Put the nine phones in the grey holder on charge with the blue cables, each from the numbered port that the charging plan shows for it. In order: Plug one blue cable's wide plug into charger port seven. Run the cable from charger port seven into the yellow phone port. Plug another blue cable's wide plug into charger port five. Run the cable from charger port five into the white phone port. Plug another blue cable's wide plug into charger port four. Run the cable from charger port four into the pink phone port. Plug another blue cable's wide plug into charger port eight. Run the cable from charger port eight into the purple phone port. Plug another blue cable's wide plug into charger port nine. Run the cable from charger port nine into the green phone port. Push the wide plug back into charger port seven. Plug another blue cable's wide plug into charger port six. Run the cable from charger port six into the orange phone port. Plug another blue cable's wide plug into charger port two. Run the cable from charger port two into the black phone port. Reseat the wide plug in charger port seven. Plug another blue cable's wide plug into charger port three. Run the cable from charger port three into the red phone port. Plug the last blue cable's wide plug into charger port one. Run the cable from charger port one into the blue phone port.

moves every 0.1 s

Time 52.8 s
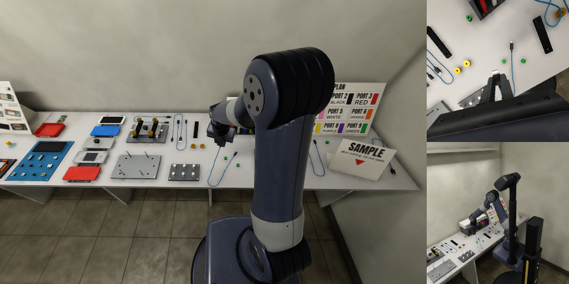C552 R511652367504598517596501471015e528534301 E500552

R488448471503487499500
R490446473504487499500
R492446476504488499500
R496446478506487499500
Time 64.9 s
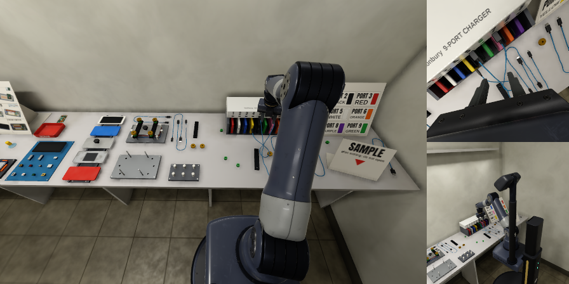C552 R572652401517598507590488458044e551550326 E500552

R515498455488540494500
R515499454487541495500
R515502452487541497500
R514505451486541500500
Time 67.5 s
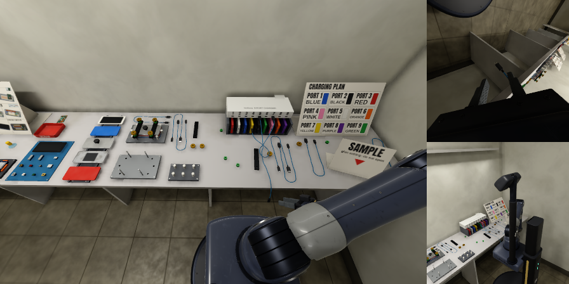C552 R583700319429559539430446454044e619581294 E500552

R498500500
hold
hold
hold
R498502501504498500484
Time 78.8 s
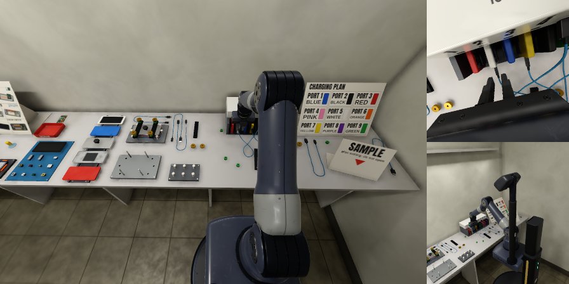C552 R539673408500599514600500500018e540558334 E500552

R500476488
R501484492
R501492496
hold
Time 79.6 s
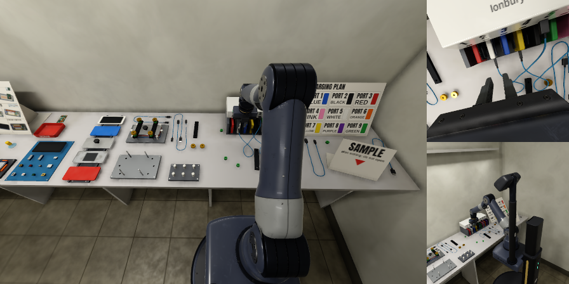C552 R539660404500599514600500499024e540551328 E500552

R510478491500513500500
R516480486501522500500
R522485481500530500500
R527492477500536500500
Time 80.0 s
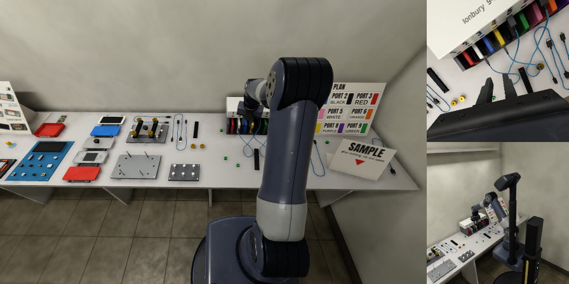C552 R544653400503599514596500473024e542545321 E500552

R530498476500540500500
R530499475501543500500
R531499474500543499500
R530500474500542499500
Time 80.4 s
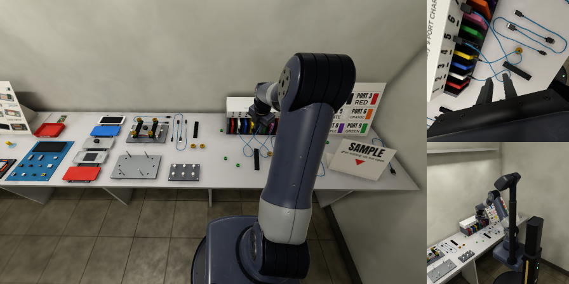C552 R559652388512599509557500418024e546542316 E500552

R531502474500543500500
R531504474500543500500
R531507474500543499500
R530508474500543499500
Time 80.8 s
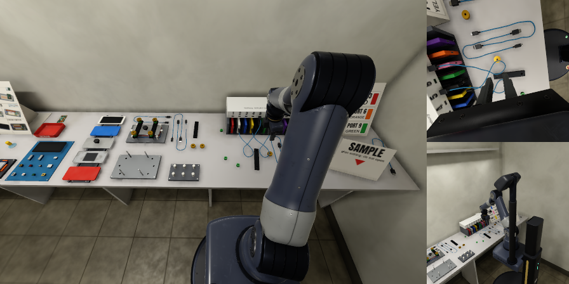C552 R572654377516599499495500400024e551541314 E500552

R530508474500543499500
R530507474500542500500
R531505474500542500500
R530504475499542500500
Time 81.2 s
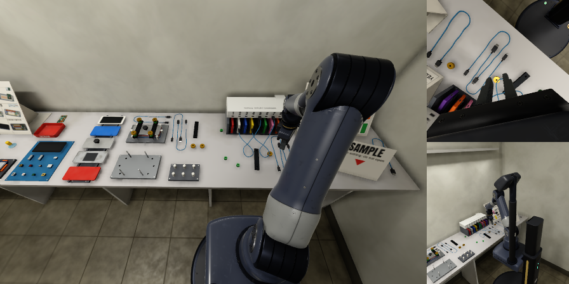C552 R586657366512599490435500424024e558541313 E500552

R528507476499540499500
R527518478500537499500
R523528480500533500500
R519535483499527500500
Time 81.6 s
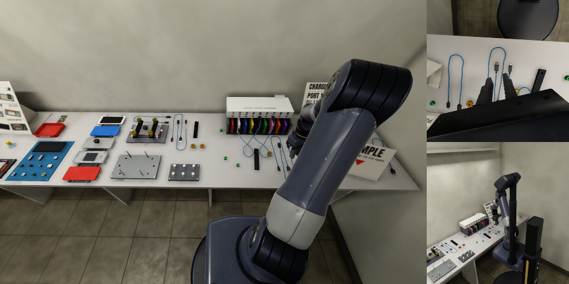C552 R596663357506599484406500466024e568545314 E500552

R515536487500521500500
R510528492500514499500
R506519495500508499500
R503509497500504500500
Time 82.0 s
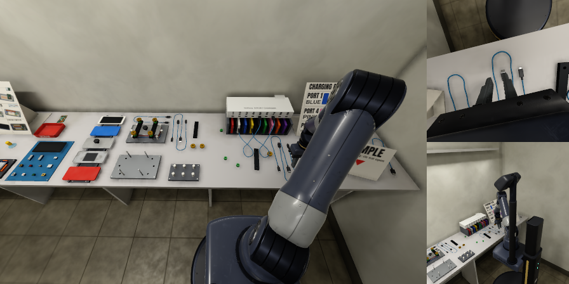C552 R602677352501598482400500495024e575552319 E500552

hold
hold
hold
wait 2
R499499500
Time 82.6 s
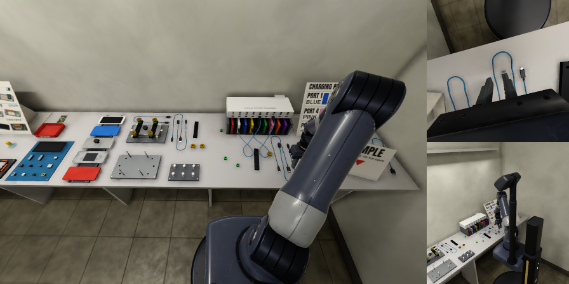C552 R603678352500598482400500496024e575553319 E500552

hold
R499500500
hold
hold
R499502500
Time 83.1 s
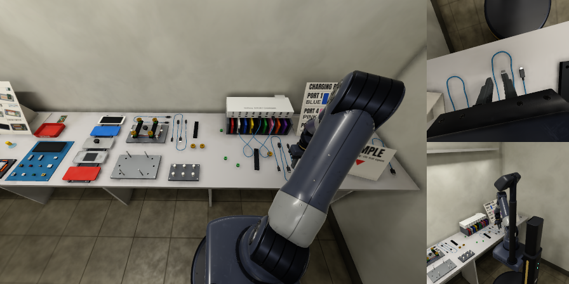C552 R602678352500598482400500496024e575553319 E500552

R498505501
R496510503500501500500
R494514504501502500500
R494516505501503500500
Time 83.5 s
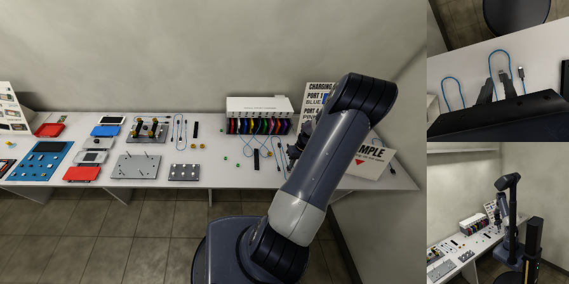C552 R601682353500598482400500497024e576555322 E500552

R494514504500503500500
R495511503
R497507502
hold
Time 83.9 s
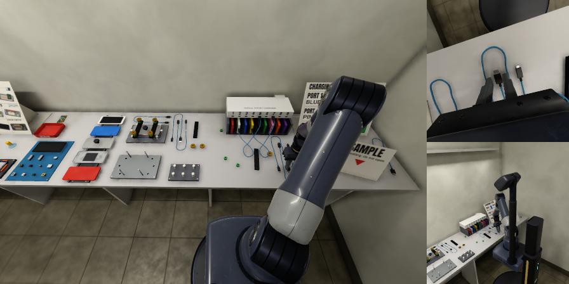C552 R599688355500598482400500500024e576559325 E500552

R500500500
hold
hold
R501503500500501499500
R501506501
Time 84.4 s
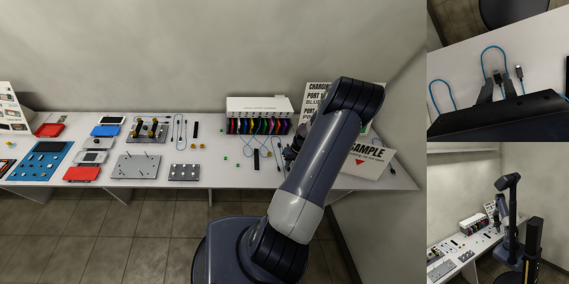C552 R599689356500598483400500501024e576559326 E500552

R500507501
R500506500
hold
hold
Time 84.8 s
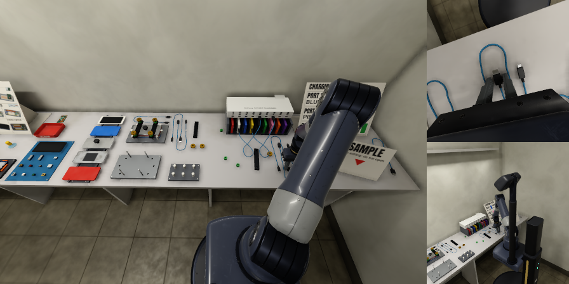C552 R599691356500598482400501501024e577561327 E500552

R500500499501500500476
hold
R501500499500500500500
hold
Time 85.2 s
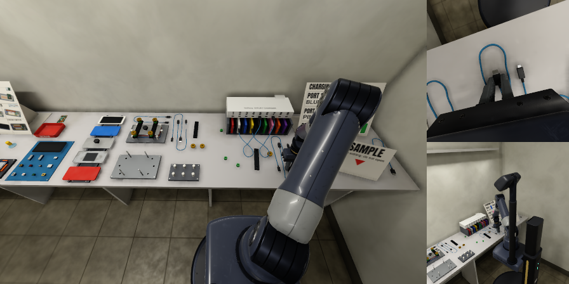C552 R599691356500599483400500501015e577561327 E500552

hold
R500500500
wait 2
R500498500
R500496500
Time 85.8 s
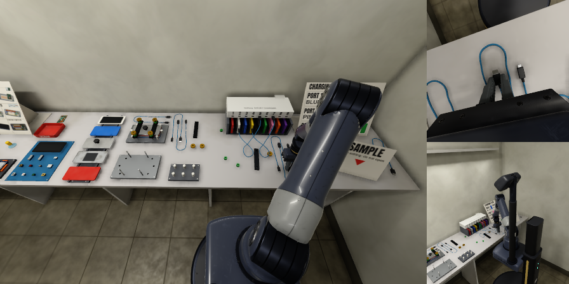C552 R599691356500599483400500501015e577561327 E500552

R500493500500498500500
R500491501500496500500
R499487504501493500500
R499483507501489500500
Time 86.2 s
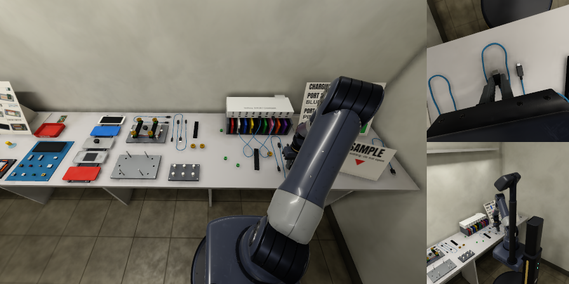C552 R599687357501599484400500495015e575558325 E500552

R500479510501485500500
R500476513501482500500
R500472516500479500500
R501468519500475500500
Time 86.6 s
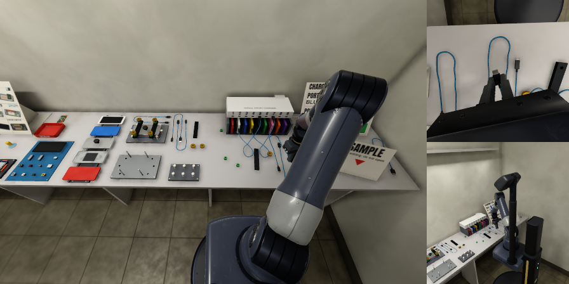C552 R599678362505599485404501473015e571554323 E500552

R500463522500471500500
R500459524500468500500
R500457525499465500500
R499454528499461499500
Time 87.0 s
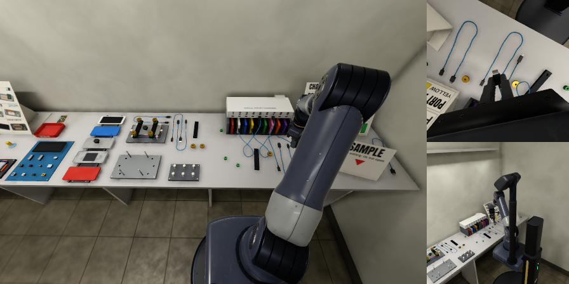C552 R599662372511599489426500433015e566548319 E500552

R498452529499459498500
R498451529499457498500
R497450527499455497500
R496449525500453495500
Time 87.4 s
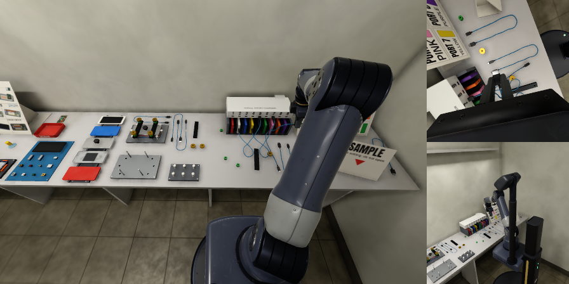C552 R598637387519598498490500400015e560544316 E500552

R495450521501455494500
R493449518501454493500
R492450512503456493500
R492450507504458494500
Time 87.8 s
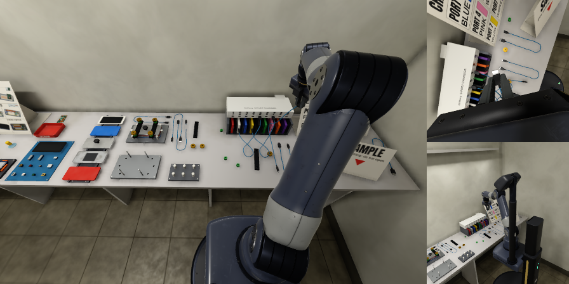C552 R595616395524596516556500417015e556538307 E500552

R491449500505460495500
R491450494505463495500
R491451487505468497500
R490450482504470498500
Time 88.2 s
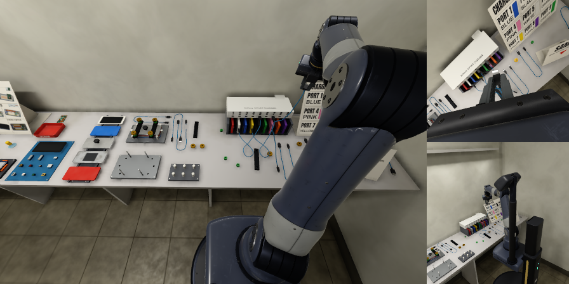C552 R591593393516592536591500460015e552531293 E500552

R491454475503474499500
R491457469502477499500
R491462463500481500500
R491467459498484500500
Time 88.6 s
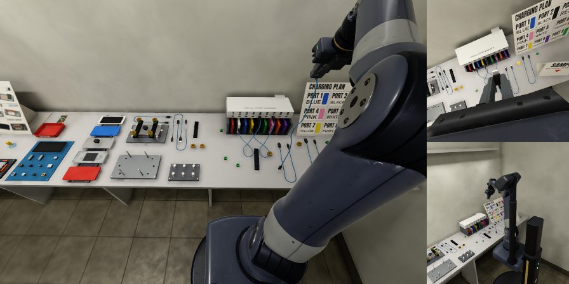C552 R587574380503591542600500494015e549527280 E500552

R491473455497488500500
R491478451496491500500
R492485449494495500500
R493490449492497500500
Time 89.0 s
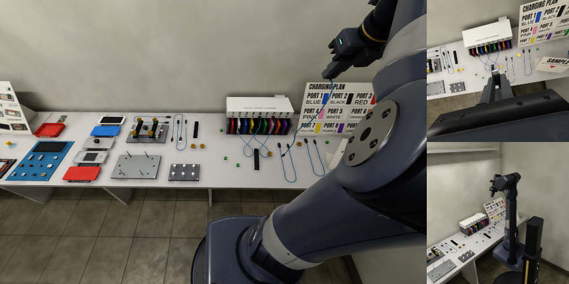C552 R583564360497593538600500508015e542525266 E500552

R494494452492498500500
R495497455492500499500
R495501460492500499500
R495504463493500500500
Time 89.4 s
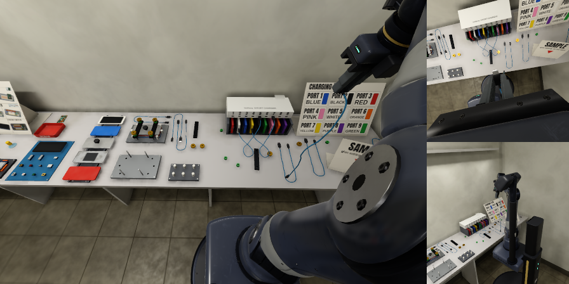C552 R581562340497596528599500511015e536526256 E500552

R496507467493500500500
R496509472494500499500
R496510478495500499500
R497509482496500500500
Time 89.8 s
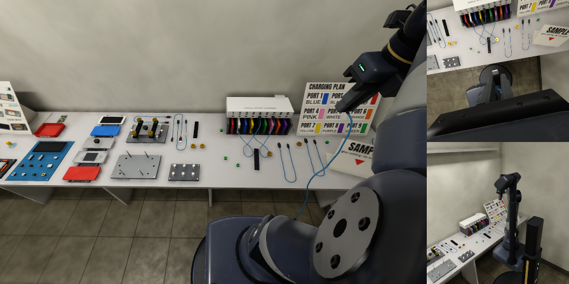C552 R579566328498598520599500511015e530527250 E500552

R499507487496500500500
R499504491
R499502496
R500501499499500500500
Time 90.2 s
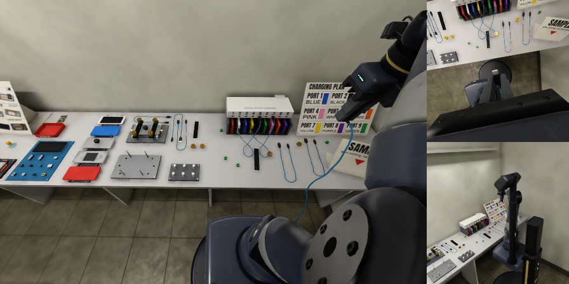C552 R578568323498599516599500511015e529527248 E500552

hold
hold
hold
hold
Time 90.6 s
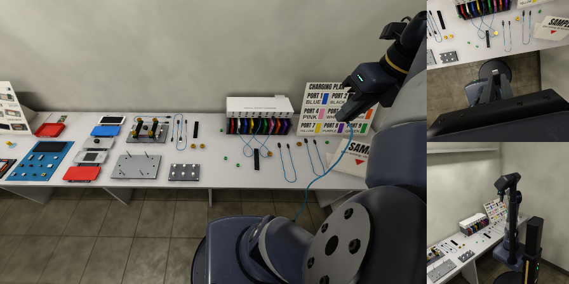C552 R578568323498599515599500511015e529527248 E500552

hold
R501500500
hold
hold
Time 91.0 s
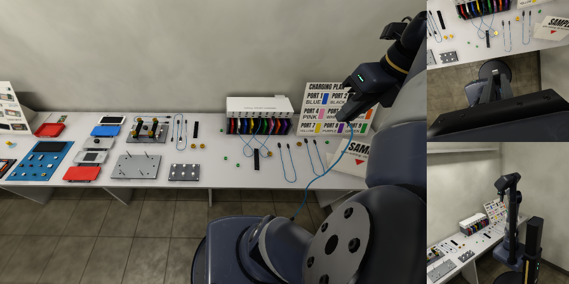C552 R578568323498599516599500511015e529527248 E500552

hold
hold
hold
hold
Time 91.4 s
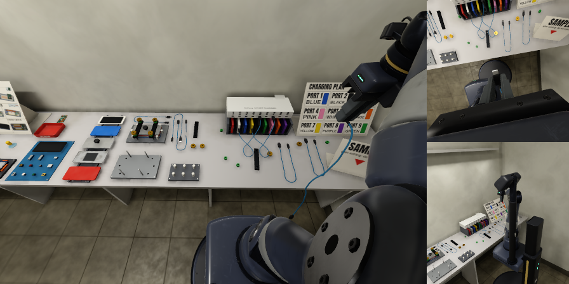C552 R578568323498599516599500511015e529527248 E500552

hold
hold
hold
hold
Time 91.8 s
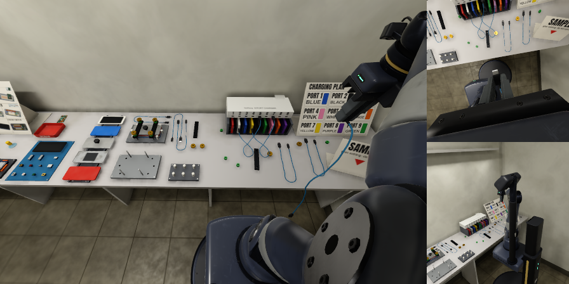C552 R578568323498599516599500511015e529527248 E500552

hold
hold
hold
hold
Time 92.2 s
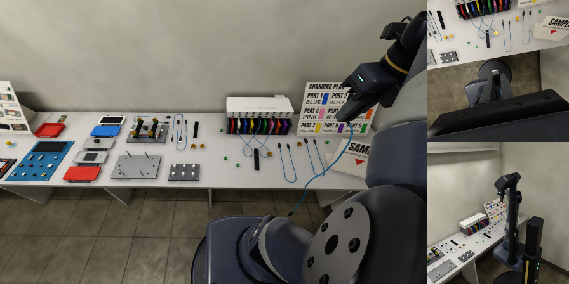C552 R578568323498599516599500511015e529527248 E500552

hold
hold
hold
hold
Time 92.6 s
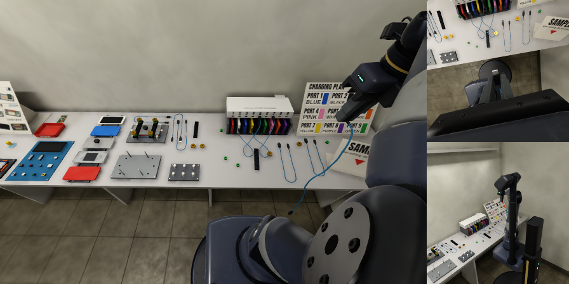C552 R578568323498599516599500511015e529527248 E500552

hold
hold
hold
hold
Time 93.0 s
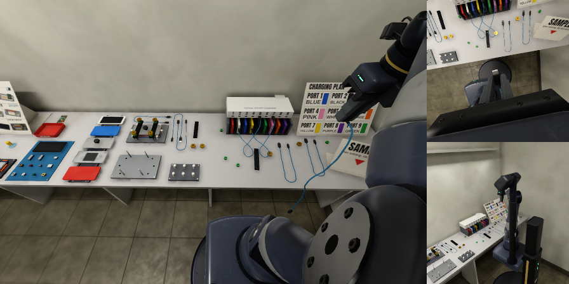C552 R578568323498599516599500511015e529527248 E500552

hold
hold
hold
hold
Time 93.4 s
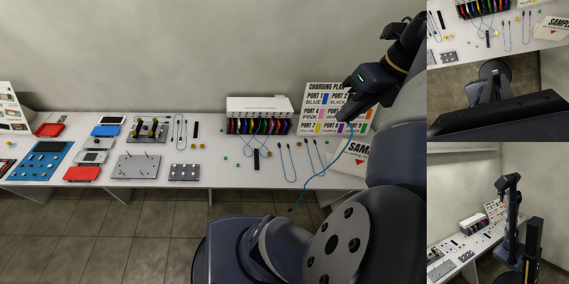C552 R578568323498599516599500511015e529527248 E500552

hold
hold
hold
hold
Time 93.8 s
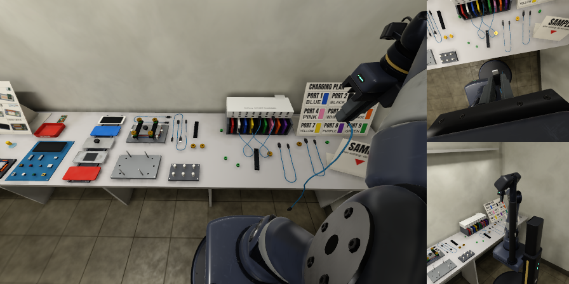C552 R578568323498599516599500511015e529527248 E500552

hold
hold
hold
hold
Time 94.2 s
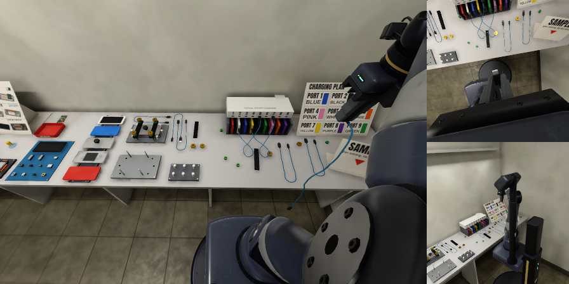C552 R578568323498599516599500511015e529527248 E500552

hold
hold
hold
hold
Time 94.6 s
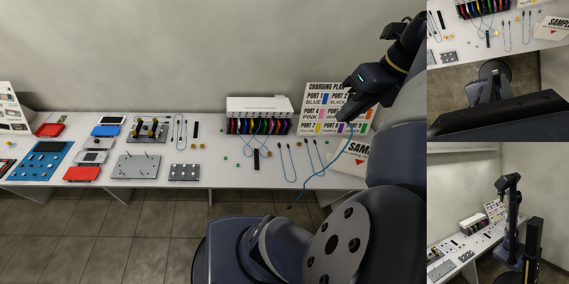C552 R578568323498599516599500511015e529527248 E500552

hold
hold
hold
hold
